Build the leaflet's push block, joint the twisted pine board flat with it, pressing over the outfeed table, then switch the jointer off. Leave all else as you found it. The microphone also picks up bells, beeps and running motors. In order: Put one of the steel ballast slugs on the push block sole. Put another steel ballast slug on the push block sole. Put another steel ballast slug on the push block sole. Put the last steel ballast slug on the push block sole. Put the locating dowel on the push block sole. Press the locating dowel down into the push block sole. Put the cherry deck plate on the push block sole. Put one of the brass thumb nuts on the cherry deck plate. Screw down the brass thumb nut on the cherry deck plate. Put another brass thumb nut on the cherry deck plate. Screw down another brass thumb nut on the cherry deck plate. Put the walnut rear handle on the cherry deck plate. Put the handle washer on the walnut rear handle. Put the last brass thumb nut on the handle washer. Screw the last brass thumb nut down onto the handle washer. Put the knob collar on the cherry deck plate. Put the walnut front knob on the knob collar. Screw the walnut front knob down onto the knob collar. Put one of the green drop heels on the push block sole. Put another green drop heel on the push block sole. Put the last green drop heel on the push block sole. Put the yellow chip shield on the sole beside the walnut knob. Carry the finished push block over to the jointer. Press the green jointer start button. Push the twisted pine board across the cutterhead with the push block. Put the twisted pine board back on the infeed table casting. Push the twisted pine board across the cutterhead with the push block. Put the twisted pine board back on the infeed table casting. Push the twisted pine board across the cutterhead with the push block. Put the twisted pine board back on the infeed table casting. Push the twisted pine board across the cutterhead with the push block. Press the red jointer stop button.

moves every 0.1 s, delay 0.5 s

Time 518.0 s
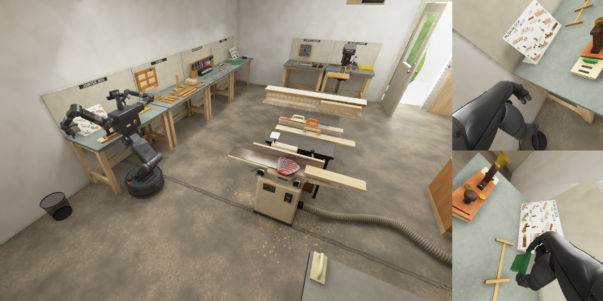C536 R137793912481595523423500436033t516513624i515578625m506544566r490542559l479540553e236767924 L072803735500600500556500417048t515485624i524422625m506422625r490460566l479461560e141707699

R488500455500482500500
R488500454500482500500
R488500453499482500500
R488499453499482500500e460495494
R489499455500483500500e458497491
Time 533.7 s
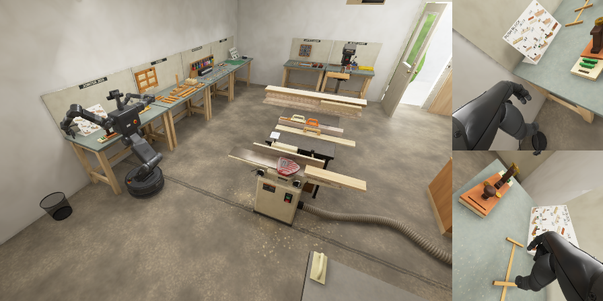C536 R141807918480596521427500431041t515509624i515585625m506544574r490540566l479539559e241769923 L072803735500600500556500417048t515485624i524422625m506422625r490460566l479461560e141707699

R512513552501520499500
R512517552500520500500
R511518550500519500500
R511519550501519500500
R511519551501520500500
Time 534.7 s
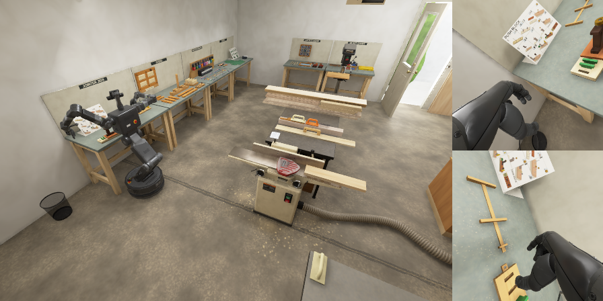C536 R155817971498596529400500494041t515509624i515585625m506544574r490540566l479539559e246770921 L072803735500600500556500417048t515485624i524422625m506422625r490460566l479461560e141707699

R510517546501518500500
R507513536501514500500
R504507522501509500500
R501502510
hold
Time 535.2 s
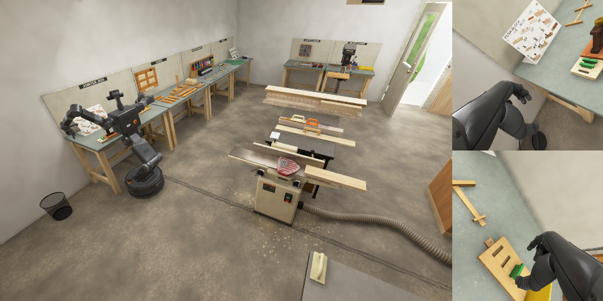C536 R163827997508596528404500529041t515509624i515585625m506544574r490540566l479539559e237771924 L072803735500600500556500417048t515485624i524422625m506422625r490460566l479461560e141707699

hold
R499499498500500499500
R499499499
R499499499500500500500
R499499499
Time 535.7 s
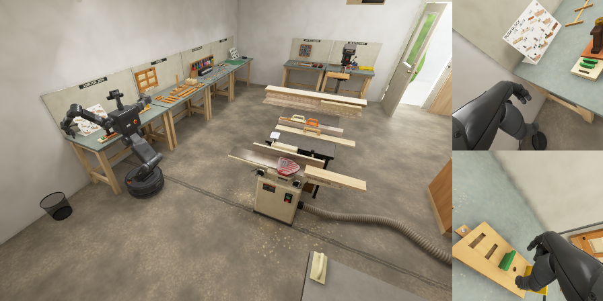C536 R166832999513596526411500546041t515509624i515585625m506544574r490540566l479539559e226774926 L071803735500600499556500417048t515485624i524422625m506422625r490460566l479461560e141707699

R499504497
R497510494
R497516492
R496519492
R498519495500501500500
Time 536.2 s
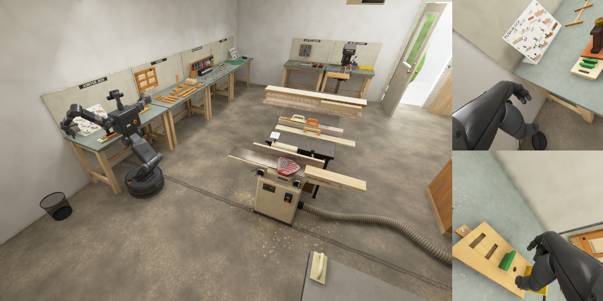C536 R166832999513596526411500546041t515509624i515585625m506544574r490540566l479539559e225774926 L071803735500600500556500417048t515485624i524422625m506422625r490460566l479461560e141707699

R498516497
R499511499
R499507499
R500503499
hold
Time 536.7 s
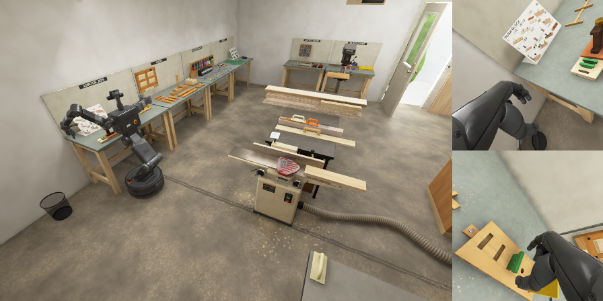C536 R165840999513596526411500546041t515509624i515585625m506544574r490540566l479539559e226775926 L072803735500600500556500417048t515485624i524422625m506422625r490460566l479461560e141707699

hold
Rt500502500i500497500
Rt500504500i500495500
Rt500504500i500495500
Rt500504500i500495500
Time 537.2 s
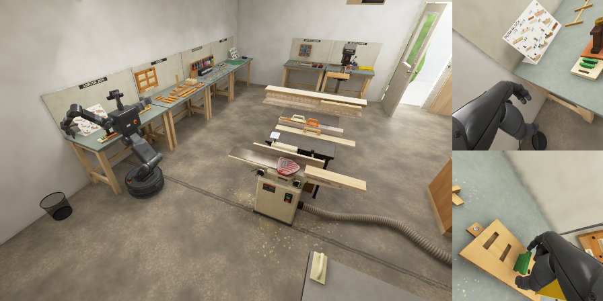C536 R164844999513596526411500546041t515509624i515585625m506544574r490540566l479539559e225778925 L072803735500600500556500417048t515485624i524422625m506422625r490460566l479461560e141707699

Rt500503500i500495500
Rt500503500i499500500
Rt500502500i500497500
Rt501505499i501494499m500500497r500500497l500500498
Ri501493499
Rt501506499i501492499m500500497r500500497l501500497
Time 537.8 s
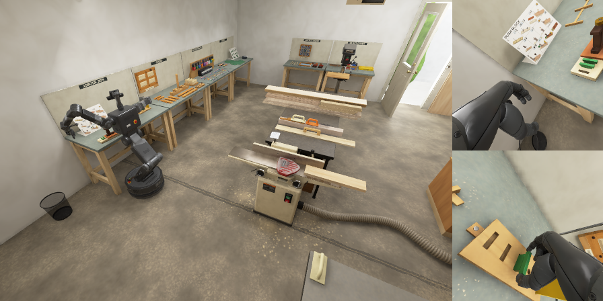C536 R164844999513596526411500546034t515513624i515580625m506544574r490540566l479539559e225778925 L071803735500600500556500417048t515485624i524422625m506422625r490460566l479461560e141707699

Rt500506500m500500497r500500497
Rm500500497r500500497l501501498
Rm500500497r500500497l500500498
hold
Rm500500497r500501498l500501498
